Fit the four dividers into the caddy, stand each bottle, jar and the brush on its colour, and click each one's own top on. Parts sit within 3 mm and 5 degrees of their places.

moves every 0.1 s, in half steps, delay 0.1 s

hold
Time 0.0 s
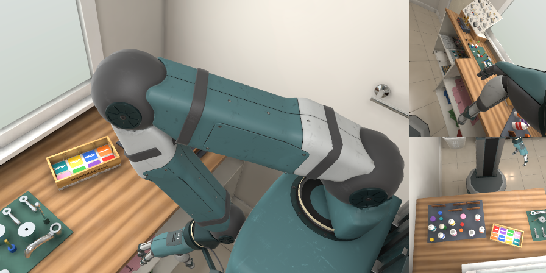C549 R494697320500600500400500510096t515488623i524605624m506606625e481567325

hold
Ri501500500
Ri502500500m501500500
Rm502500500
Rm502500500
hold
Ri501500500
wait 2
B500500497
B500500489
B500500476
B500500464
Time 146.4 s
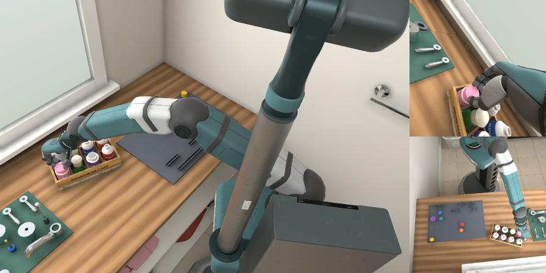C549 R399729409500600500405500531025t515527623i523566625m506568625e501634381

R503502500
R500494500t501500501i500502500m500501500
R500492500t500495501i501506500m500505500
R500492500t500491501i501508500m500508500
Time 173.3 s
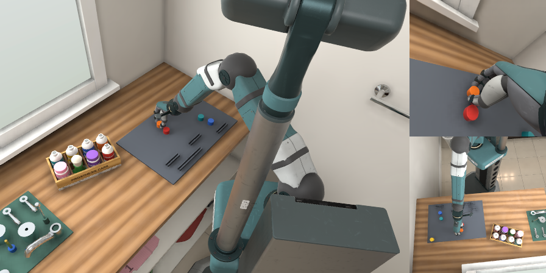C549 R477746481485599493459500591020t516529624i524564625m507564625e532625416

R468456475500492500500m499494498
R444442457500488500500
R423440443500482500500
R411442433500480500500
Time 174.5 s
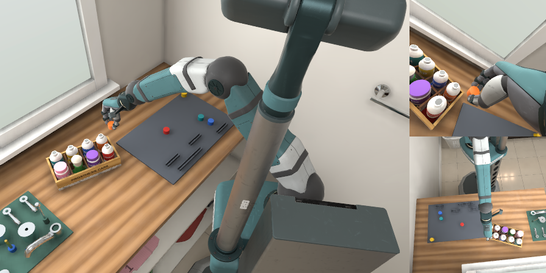C549 R434717449489599489431500573020t516528624i524563626m506563625e521615395

R471500478499496501500
R489506491500498500500
R496504496t499511497m500495498
hold
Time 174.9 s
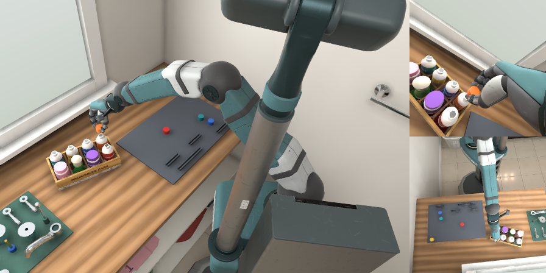C549 R427716444489599488428500570020t516528624i524563626m506563625e518616393

R500500497
hold
hold
R500500500
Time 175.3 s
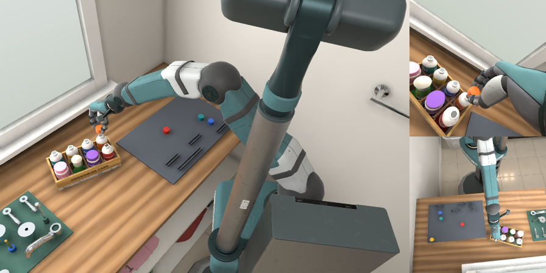C549 R427716443489599488428500570019t514529624i524563626m506563625e518616393

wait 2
R500514500
R500526500
R500528500t502511497
R500522500
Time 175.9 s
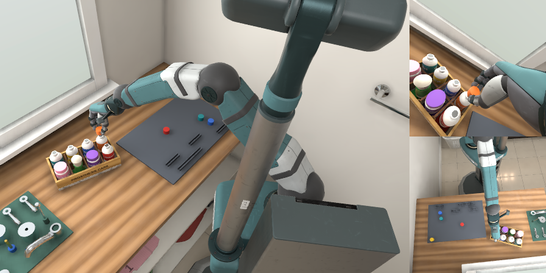C549 R427719443489599488428500570019t514529624i524563626m506563625e517618393

R501518501
R501516501
R500512500
R500510500
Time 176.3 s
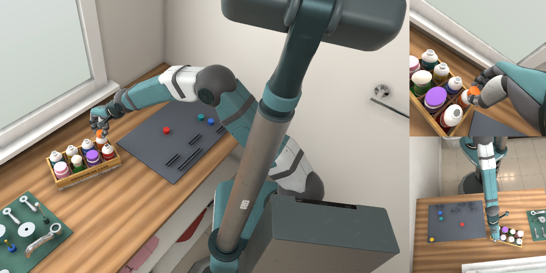C549 R427723443489599488428500570019t515529624i524563626m506563625e516620394

R500506500
hold
hold
hold
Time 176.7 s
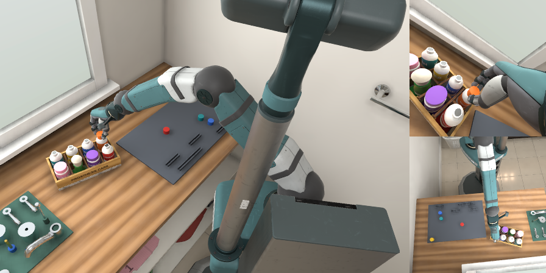C549 R427725443489599488428500570019t515529624i524563626m506563625e516621394

R501500499t501518495i499490497m500492497
R500502500t502527491i498486495m500487495
R500504500t503528489i498485494
R500506500t503528489i497485494m499486494
R501512499
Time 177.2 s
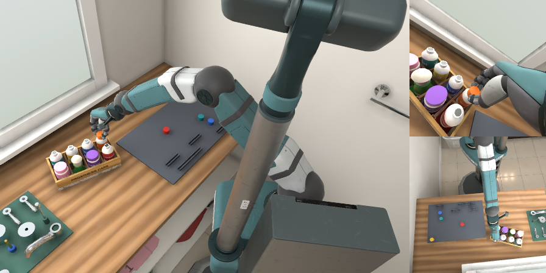C549 R426725443489599488428500570018t515529624i524562625m507563625e516621394

R501518499500500500500
R501526499
R501534499
hold
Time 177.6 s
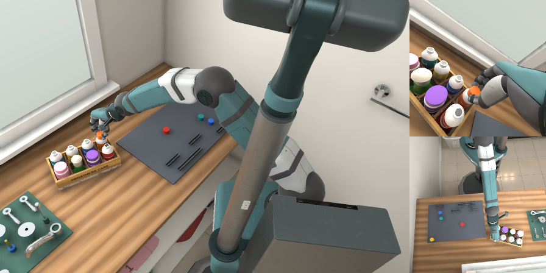C549 R426725443488599489428499570018t515529624i523562625m505562624e515621395

hold
R501530499
R501526499
R501512499
R501498499
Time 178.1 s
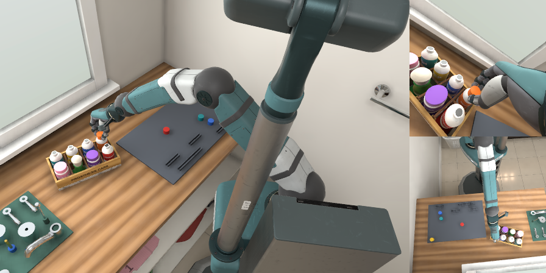C549 R426726443488599489428499570018t515529624i523562625m505562624e515622395

R501492499
R501488499
R500488500
R501492501
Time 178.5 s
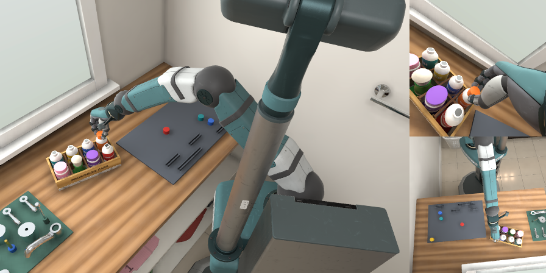C549 R427724443489599488428500570018t515529624i523562625m505562625e516621394

hold
hold
hold
R500502497504496502500
R502504496507494502500
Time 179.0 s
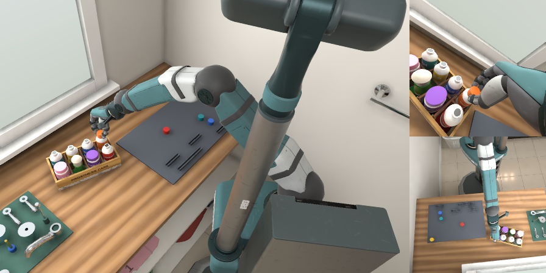C549 R427724443489599488428500570018t515529624i523562625m505562625e516620394

R503504497506494500500
R500504500
R500506500
R500508500
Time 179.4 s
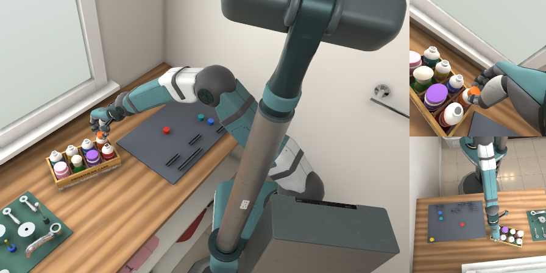C549 R427725443489599491426497567018t515529624i523562625m505562625e516620394

hold
hold
Rt502522493i499489497m500490496
R501500499t501508498i500496499m500497499
Rt500499500i500501500m500501500
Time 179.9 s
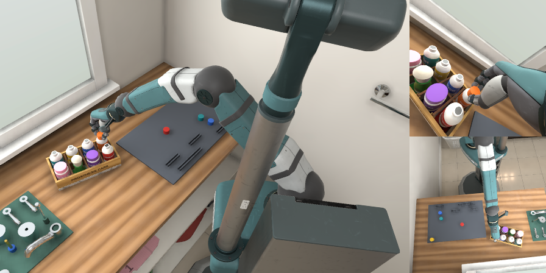C549 R427725443489599491426497567018t515529624i523562625m505562625e516621394

R501500499t500497500i499503500m500503500
R501500499t500495500i499505500m500505500
Ri500506500m501506500
Rt500498500m501505500
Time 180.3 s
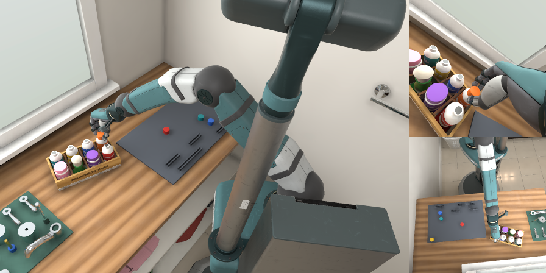C549 R427725443489599491426498567024t515526624i523565625m505565625e516620394

hold
hold
hold
R513480505501500499500
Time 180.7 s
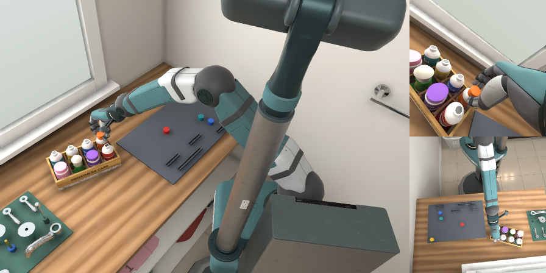C549 R427725443489599491426498567031t515524624i524570625m506570625e516620394

R529462514503500497500t500497500i500503500m500504500
R558466530507498496500
R583490543510498493500i500503500
R596510550510498490500
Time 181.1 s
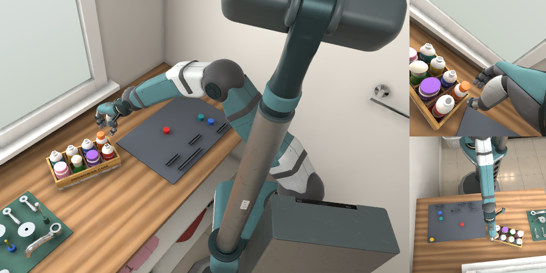C549 R435720447491599495425497566036t515521624i524572625m506573625e520615394

R599520553512498489500
R599524553512498489500
R601526553510498488500
R601526553510498488500
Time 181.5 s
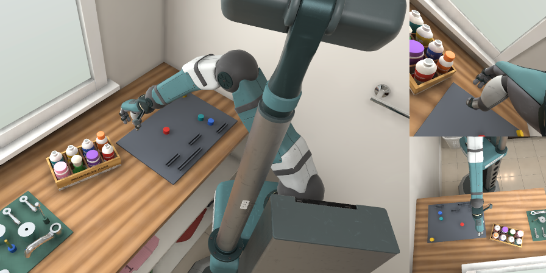C549 R455724457498600503424497565038t515521624i524573625m506574625e527611398

R600528555510500488500
R594532552509500489500
R586536546509500489500
R569540537506500492500
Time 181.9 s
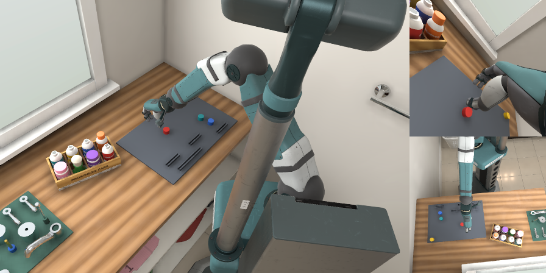C549 R477731469507599510424499564038t515521624i524573625m506574625e535611405

R553542527505500493500
R529536517
R514524509
R504512502
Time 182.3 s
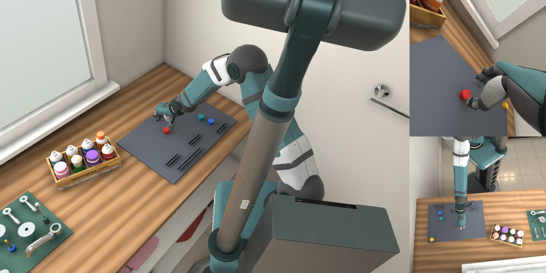C549 R484738473510599512424500565038t515521624i524573625m506574625e535614409

R501504501
hold
hold
R500500500
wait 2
R500514500
R500528500t500505500i500495500m500496500
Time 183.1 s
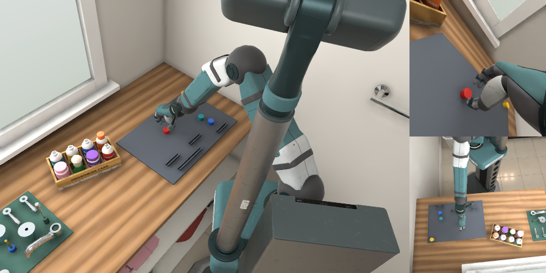C549 R484739473510599512424500565038t515521624i524573625m506574625e535615410

R500536500
R500532500t500505500i500495500m500496500
R500520500t500504500i500495500m500496500
R500506500t500503500i500495500m500496500
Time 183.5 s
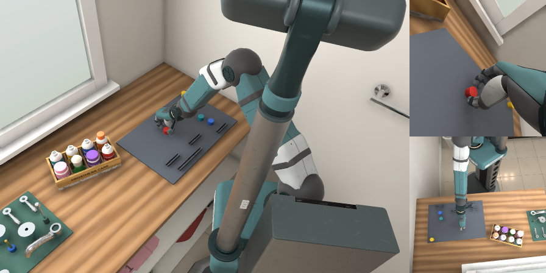C549 R484745473510599512424500565029t515525624i524569625m506570625e533619412

Rt500503500i500495500m500496500
Rt500504500i500497500m500496500
Rt500499500i500501500m500496500
Ri500501500m501496501
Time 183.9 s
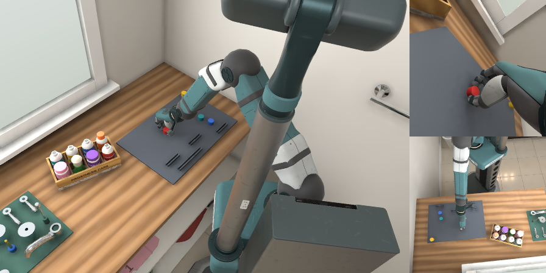C549 R484746473510599512424500565022t515527624i524565626m506565625e533620412

Rt500502499i500498499m500501500
Rt501508499i500495499m500500499
R499496499m500500499
R486478488500496500500m500498499
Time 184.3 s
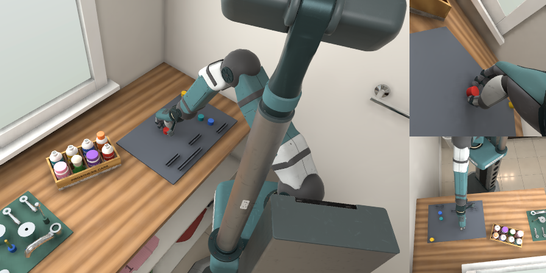C549 R484746473510599512424500565022t515527624i524564625m506564625e533620412

R468456472500492500500
R442440453500486500500t500507498i499495499m500497499
R425440436500482500500
R412442426500478500500t501508498i499494499m500496499
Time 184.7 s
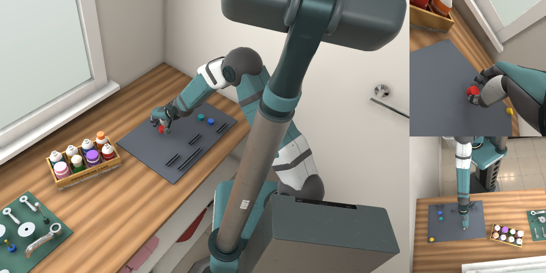C549 R478739468509599513420500560020t515529625i524564626m506564625e532615407

R408446422500478500500
R405446421499478499500t502509498i499494498
R407448420499478499500t502510498m500496499
R405448419500478500500
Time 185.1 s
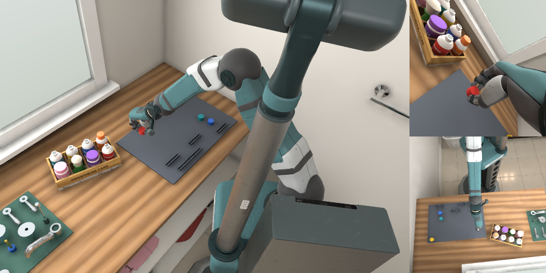C549 R460727453508599514412500547020t515529624i524563626m506564625e529610397

R407450420500478500500t501511497i499494498m500496498
R412458426500482500500
R425470436499484501500
R451488456499490501500
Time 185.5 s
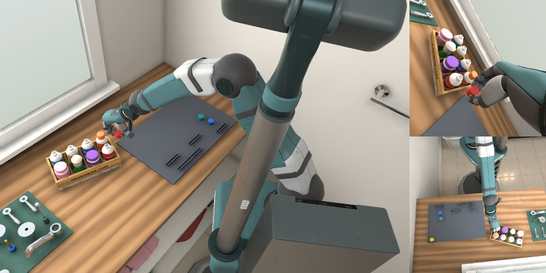C549 R441717438506599515406501533019t515529624i525563625m507564625e524608388

R474502475500494500500
R489506488
R495504494
R497502497500500503500
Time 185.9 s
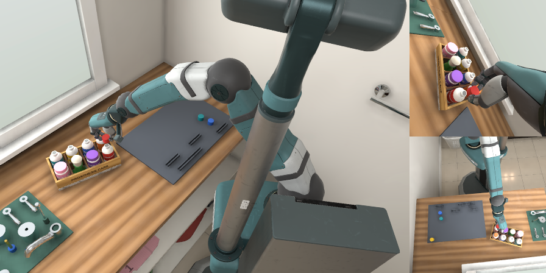C549 R434716432505599515404501528019t515529624i525563625m507564625e522609386

hold
hold
hold
hold
R501512501
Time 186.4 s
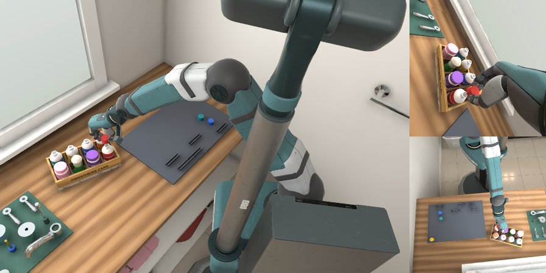C549 R434717431504599515404500528019t515529624i525563625m507564625e521610386

R501526501
R500530500
R500524500t502511497i498493498
R501516499500500500500
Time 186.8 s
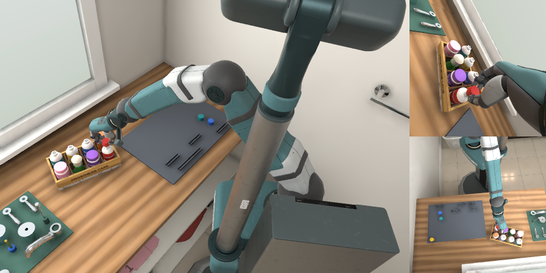C549 R434721432504599515404500528019t515529624i525563625m507564625e520611387

R503516500
R500514500
R500512500
hold
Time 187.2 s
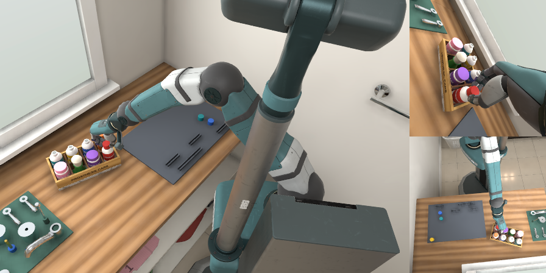C549 R434724432504599515404500528019t515529624i524564625m507564625e519613388

hold
hold
R500502500t502514497i499492498m499495499
R500504500t503522492i498487496m499491496
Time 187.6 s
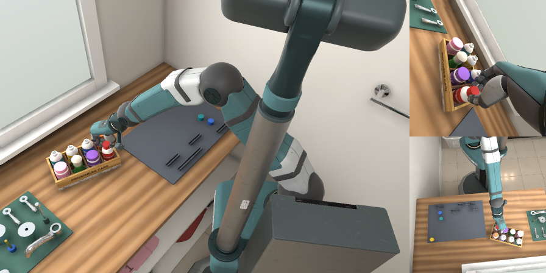C549 R434725431504599515404500528019t515529624i524564625m507564625e518613388

Rt504528489i498485495m499488495
R500508500i497484495m500488495
R500514500m500488495
R501520501
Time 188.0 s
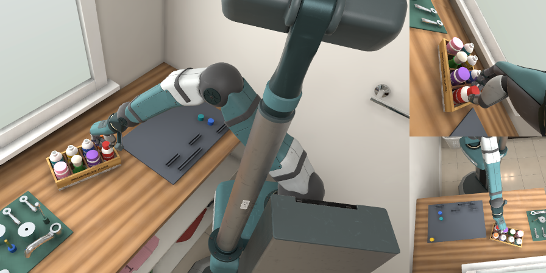C549 R434725431504599515404499528018t515530624i524563626m506563624e518614388

R501528501
R503534500
R501532499t503528490i498485495
hold
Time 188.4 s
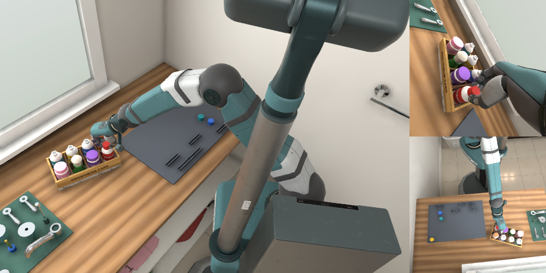C549 R434726432503599516404498528018t514529624i523563625m506562624e517614388

hold
R503526500
R503512500
R501498499
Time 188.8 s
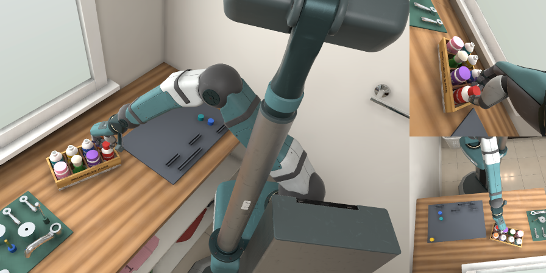C549 R434726432503599516404499528018t513529624i524562625m506562623e517615388

R501490499
R501488499
R500488500
R500492500
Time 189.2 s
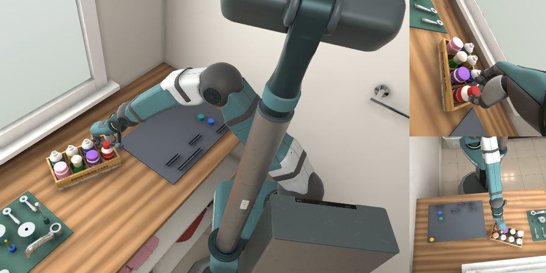C549 R434725432504599515404500528018t513530624i524563626m506562624e518614388

hold
hold
hold
R502502496501496499500
R503504494503494497500
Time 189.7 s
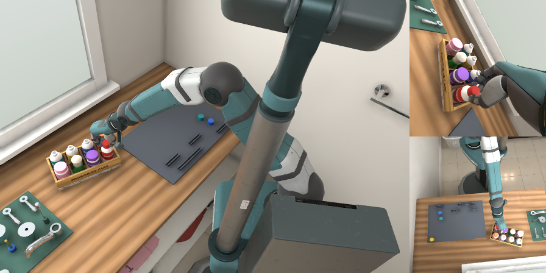C549 R434724432504599515404500528018t513530624i524563626m506562624e519613388

R502504496
R501504499
R500506500
R500506500
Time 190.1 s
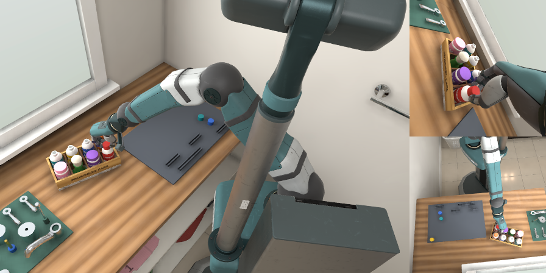C549 R434725431505598517403501526018t513530624i524563626m506562624e518613387

R500504500
hold
Rm500487494
hold
Rt503521493i498488496m500490496
Rt501507498i499496499m499497499
